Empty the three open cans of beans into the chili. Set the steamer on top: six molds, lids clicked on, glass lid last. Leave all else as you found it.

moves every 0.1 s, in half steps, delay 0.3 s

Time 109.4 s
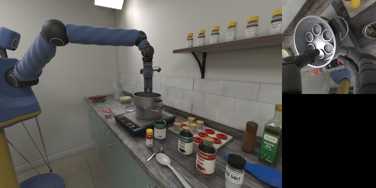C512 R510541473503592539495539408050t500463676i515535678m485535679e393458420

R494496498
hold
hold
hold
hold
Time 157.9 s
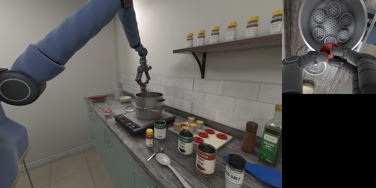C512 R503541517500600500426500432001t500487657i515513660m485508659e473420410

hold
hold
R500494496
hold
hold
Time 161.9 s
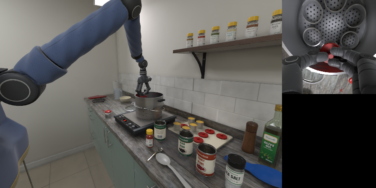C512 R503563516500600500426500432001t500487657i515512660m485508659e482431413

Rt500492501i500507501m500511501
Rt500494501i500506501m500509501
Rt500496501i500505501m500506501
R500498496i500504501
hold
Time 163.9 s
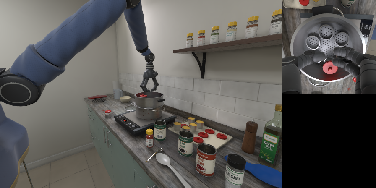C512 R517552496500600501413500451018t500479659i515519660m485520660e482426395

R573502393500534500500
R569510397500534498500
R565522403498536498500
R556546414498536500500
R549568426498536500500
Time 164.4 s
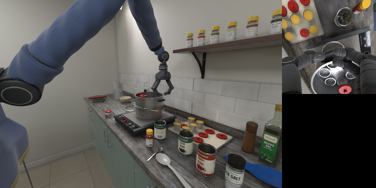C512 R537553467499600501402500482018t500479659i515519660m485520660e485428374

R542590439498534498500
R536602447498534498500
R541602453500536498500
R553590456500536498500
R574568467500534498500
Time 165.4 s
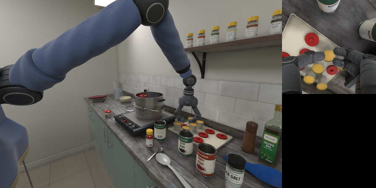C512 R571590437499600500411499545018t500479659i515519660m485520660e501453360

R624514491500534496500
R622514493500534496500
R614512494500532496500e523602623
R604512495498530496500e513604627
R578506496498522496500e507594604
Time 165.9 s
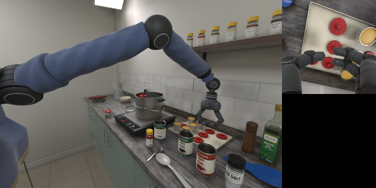C512 R605596434499600500430499572018t500479659i515519660m485520660e509470378

R548500499500514496500e505584570
R522496498e503558540
hold
R496494496
hold
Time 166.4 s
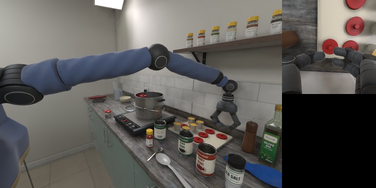C512 R626599433499600500447499585018t500479659i515519660m485520660e512490402

hold
hold
hold
hold
hold
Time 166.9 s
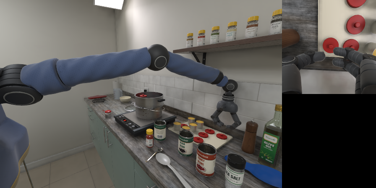C512 R627599433500600500446500584018t500479659i515519660m485520660e512490402

hold
hold
hold
hold
hold
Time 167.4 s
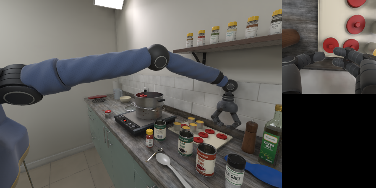C512 R627599433500600500446500584018t500479659i515519660m485520660e512490402

hold
R494506496
R492516497
R490530499
R492540499
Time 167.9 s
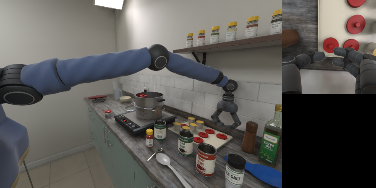C512 R627599433500600500446500584018t500479659i515519660m485520660e512490402

R492546499
R492544499
R492534499
R492522499
R494510496
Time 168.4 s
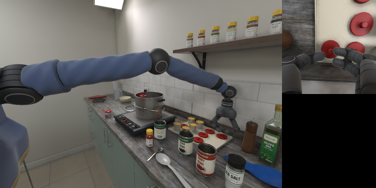C512 R626609433500600500446500584018t500479659i515519660m485520660e513495402

R494502496500502500500
hold
hold
R494498496
hold
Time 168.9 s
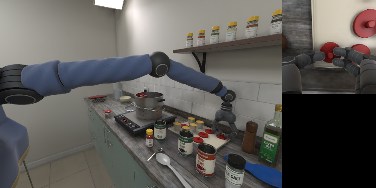C512 R626614433500600500447500585018t500479659i515519660m485520660e513498402

R492498497
R490500499
R490500499500500500500
Rt500499500
hold
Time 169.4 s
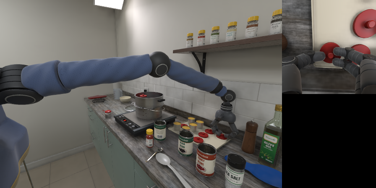C512 R626614433500600500447500585018t500479659i515519660m485520660e513498402

hold
hold
hold
hold
hold
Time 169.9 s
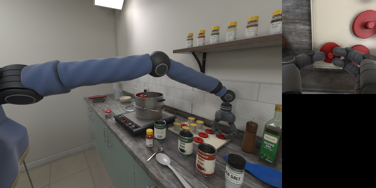C512 R626614433500600500447500585018t500479658i515519660m485520660e513498401

Rt500505500i500495500m500495500
hold
Rm500495500
Rt500503500i500495500m500495500
Rt500498500m500495500
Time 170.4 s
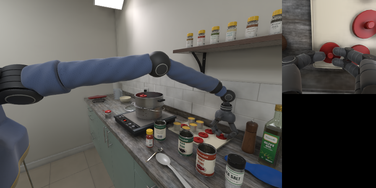C512 R626614433500600500447500585014t500481658i515517660m485518660e513498401

Ri500495500m500495500
Ri500501500m500495500
Rt500500501i500501500m500499500
Rt500503500i500499500m500501500
Rt500504499i500497499m500500499
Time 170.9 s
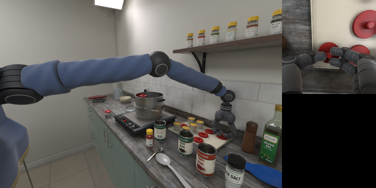C512 R626614433500600500447500585007t500481658i515511660m485510660e513498401

Rm500499499
Rt500504499i500496499m500497499
hold
R494498496i500496499
R494496496t500504499i500495499
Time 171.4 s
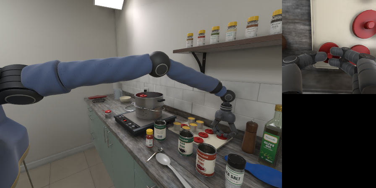C512 R625614433500600500447500585004t500484658i515512659m485509659e513498401

R494494496i500495498
R494484498t500503499
R494466498t500502499i500496498m500499500
R492446497
R484432497
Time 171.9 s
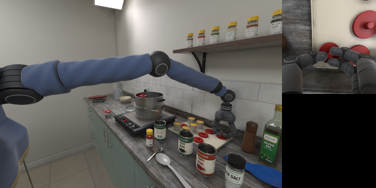C512 R625613433500600500447500585002t500485658i515511660m485508659e513498401

R472428500
R452436505
R433452511
R411470516
R395484521t500503498i500495498
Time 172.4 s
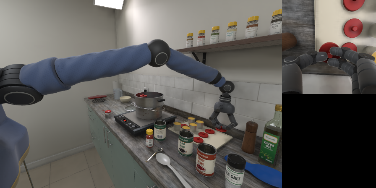C512 R622599434501600500447501585002t500485658i515511660m485508659e512486398

R389490524t500504498
R389492524
R389492522i500494497m500498499
R393492522t500504498
R405492521
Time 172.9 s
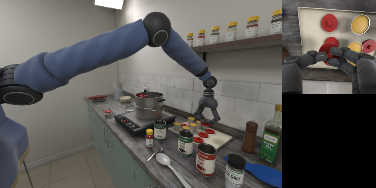C512 R597593439501600500447501585002t500485658i515511660m485508659e508467379

R425494517
R447498512
R466498506m500499500
R484498503t500503499i500495498m500500501
hold
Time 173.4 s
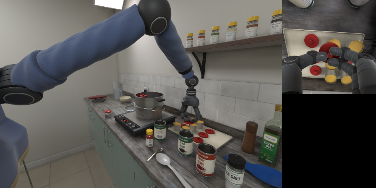C512 R574591444501600500447501585001t500485658i515511660m485507659e504459367

hold
hold
hold
R498496502
R498496504
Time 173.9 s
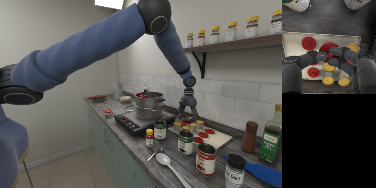C512 R571591444500600500447500585002t500485659i515511661m485507660e504459365

hold
hold
hold
hold
hold
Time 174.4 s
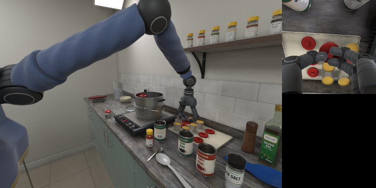C512 R571591445500600500447500585002t500485659i515511661m485507660e504459366

hold
hold
hold
hold
hold
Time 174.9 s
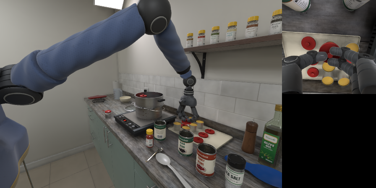C512 R571591445500600500447500585002t500485659i515511661m485507660e504459366

R498496500
hold
hold
hold
hold
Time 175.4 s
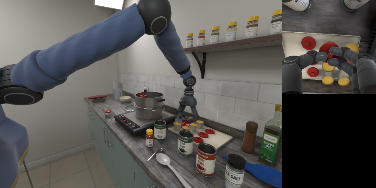C512 R571591445500600500447500585002t500485659i515511661m485507660e504459366

hold
hold
hold
hold
hold
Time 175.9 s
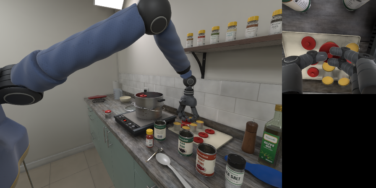C512 R571591445500600500447500585002t500485659i515511661m485507660e504459366

hold
hold
hold
R498496502
hold
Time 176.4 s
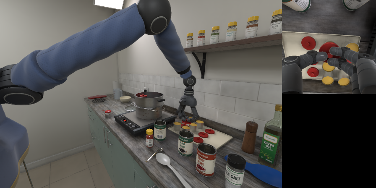C512 R571591445500600500447500585002t500485659i515511661m485507660e504459366

R500498502
hold
hold
hold
hold
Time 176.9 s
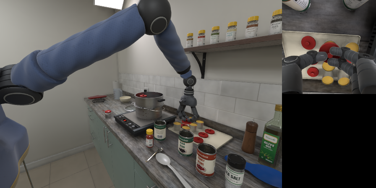C512 R572591445500600500447500585002t500485659i515511661m485507660e504459366

hold
hold
hold
hold
hold
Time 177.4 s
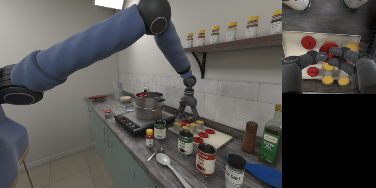C512 R572591445500600500447500585002t500485659i515511661m485507660e504459366

hold
hold
hold
R496508502
R496522502
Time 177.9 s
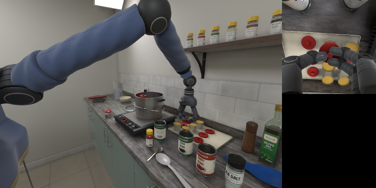C512 R572591445500600500447500585002t500485659i515511661m485507660e504459366

R498538504
R498544504
R498540502
R498532500
R498528500
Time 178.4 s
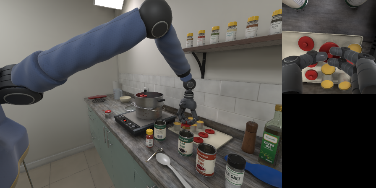C512 R572598446500600500447500585002t500485659i515511661m485507660e506462367

R496528498
R496532500i500496499m500499499
R498534500t500504499
R498534500i500495500m500498500
hold
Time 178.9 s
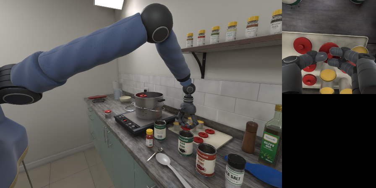C512 R572603446500600500447500585001t500485657i515511659m485507659e507466369

R496528500
R496520500
R496508500
R496494500
R496472500
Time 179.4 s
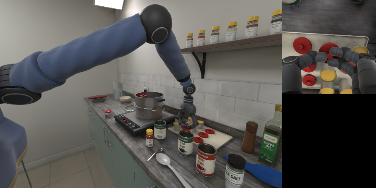C512 R572604446500600500447500585001t500485656i515511658m485507657e508467370

R496448500
R496430498
R494432496t500503499i500496498m500500499
R494446496e496490504
R498462500t500504498i500495497
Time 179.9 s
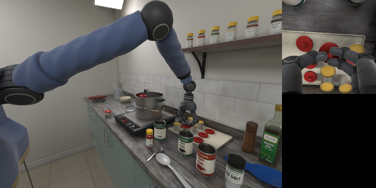C512 R572597446500600500447500585001t500485658i515511661m485506659e506463368

R500482502m500499500
hold
Rt500505497i500494496
hold
hold
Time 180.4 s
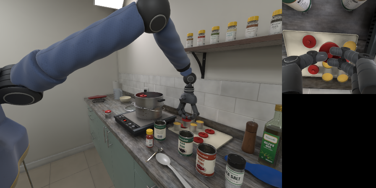C512 R572587446500600500447500585001t500485659i515511661m485506659e504458366

hold
hold
hold
hold
hold
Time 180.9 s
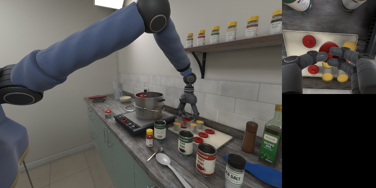C512 R572587446500600500447500585001t500485658i515511660m485506659e504457366

hold
hold
hold
hold
hold
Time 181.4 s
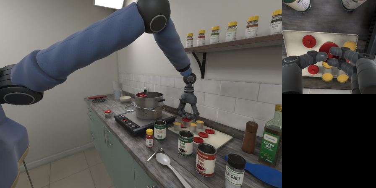C512 R572588446500600500447500585001t500485658i515511660m485506659e504457366

hold
hold
hold
Ri500493496m500500501
hold
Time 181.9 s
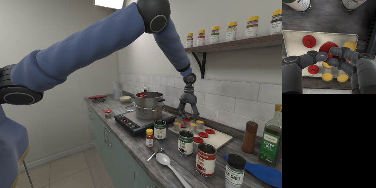C512 R572588446500600500447500585001t500485658i515511660m485506659e504457366

hold
R486496495500498500500
R473496488500496500500
R454494477500492500500
R438492470500490500500
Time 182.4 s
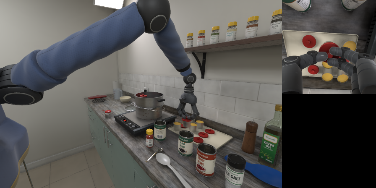C512 R572588446500600500447500585001t500485658i515510660m485506659e504457366

R428482469500488500500
R426468475500486500500
R435448491500484500500
R450432508500484502500
R464414525500484502500
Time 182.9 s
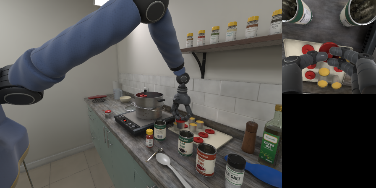C512 R558586439501600500440500580001t500485658i515510660m485507660e500453356

R472400534498486502500
R475394538498486502500
R475396538500484500500
R473402542500484500500
R471410546500484502500
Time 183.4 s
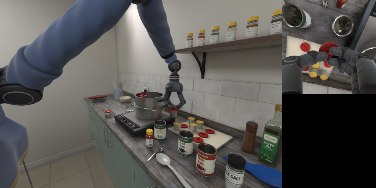C512 R547565444500600500429500570001t500485658i515510660m485507660e492440353

R472428558500484502500
R469448570500484500500
R466470587500484500500
R465486597500484500500
R463496603500486500500
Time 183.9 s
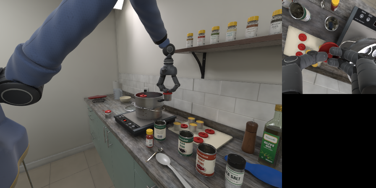C512 R540543456500600500419500559001t500485658i515510660m485507660e484428360

R463496603500486500500
R461496603502484500500
R463494601502484500500
R463494599502484500500
R463498599502484500500
